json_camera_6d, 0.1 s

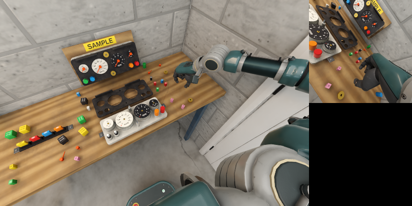R 132 -97 663, 7 50 86, -77 -52 36, 20, tips 15 22 124, 15 71 126, 7 43 74, -10 40 66, -22 39 60. Base. Camera 599, 0 -57 -82
{"arm": {"position": [0.132, -0.097, 0.663], "rotation": [-0.629, 0.691, -0.357, -0.775, -0.518, 0.363], "gripper": 0.020, "thumb": [0.015, 0.022, 0.124], "index": [0.015, 0.071, 0.126], "middle": [0.007, 0.043, 0.074], "ring": [-0.010, 0.040, 0.066], "little": [-0.022, 0.039, 0.060]}, "base": [0.000, 0.000, 0.000]}

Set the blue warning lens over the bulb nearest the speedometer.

{"arm": {"position": [0.162, -0.131, 0.688], "rotation": [-0.678, 0.671, -0.300, -0.729, -0.559, 0.395], "gripper": 0.020, "thumb": [0.015, 0.022, 0.124], "index": [0.015, 0.071, 0.126], "middle": [0.007, 0.044, 0.073], "ring": [-0.010, 0.040, 0.066], "little": [-0.021, 0.039, 0.059]}, "base": [0.000, 0.000, -0.001]}
